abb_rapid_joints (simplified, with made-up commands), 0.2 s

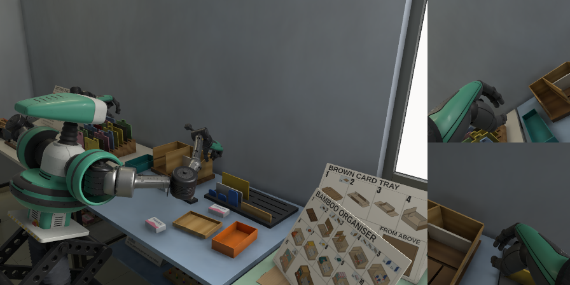R joints 95 44 -66 85 60 -62 51, 718 -169 916, 15 29 -95, 99 -9 13, 18, tips 15 30 124, 23 63 125, 6 63 125, -10 40 66, -21 39 60. L joints 121 86 -64 135 69 -74 51, 496 269 1097, 49 0 -87, -87 0 -49, 19, tips 15 -30 125, 23 -63 126, 7 -64 125, -10 -41 65, -22 -39 60. Torso joints 132. Base. Camera -561 -1324 1605, 71 62 -33, 67 -75 1
T_ROB_R: MoveAbsJ [95.1,43.9,-66.2,84.9,60.4,-62.0,50.8], v10, fine, tool0;
T_ROB_R: g_MoveTo 17.7;
T_ROB_R: Set_thumb [14.8,30.4,124.1];
T_ROB_R: Set_index [23.5,63.0,125.3];
T_ROB_R: Set_middle [6.4,63.2,125.2];
T_ROB_R: Set_ring [-9.7,40.1,66.2];
T_ROB_R: Set_little [-21.4,38.6,60.0];
T_ROB_L: MoveAbsJ [120.7,86.2,-64.4,135.3,68.6,-74.3,51.2], v10, fine, tool0;
T_ROB_L: g_MoveTo 18.7;
T_ROB_L: Set_thumb [15.0,-29.8,124.7];
T_ROB_L: Set_index [23.3,-63.3,125.5];
T_ROB_L: Set_middle [6.5,-63.8,125.4];
T_ROB_L: Set_ring [-9.6,-40.7,65.5];
T_ROB_L: Set_little [-21.7,-38.9,59.7];
Set_torso [131.7];
Set_base [0.0,0.0,0.0];

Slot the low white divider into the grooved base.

T_ROB_R: MoveAbsJ [90.6,54.1,-63.1,89.4,64.5,-57.5,45.0], v400, fine, tool0;
T_ROB_R: g_MoveTo 18.0;
T_ROB_R: Set_thumb [15.1,30.8,124.1];
T_ROB_R: Set_middle [6.4,62.8,125.1];
T_ROB_R: Set_little [-21.2,38.6,60.0];
T_ROB_L: MoveAbsJ [120.8,86.1,-64.3,135.3,68.7,-74.5,51.1], v10, fine, tool0;
T_ROB_L: g_MoveTo 18.9;
T_ROB_L: Set_thumb [15.2,-29.9,124.7];
T_ROB_L: Set_index [23.3,-63.7,124.9];
T_ROB_L: Set_middle [6.5,-64.2,125.4];
T_ROB_L: Set_ring [-9.6,-40.8,65.5];
T_ROB_L: Set_little [-21.6,-38.8,59.7];
Set_base [0.0,0.1,0.0];
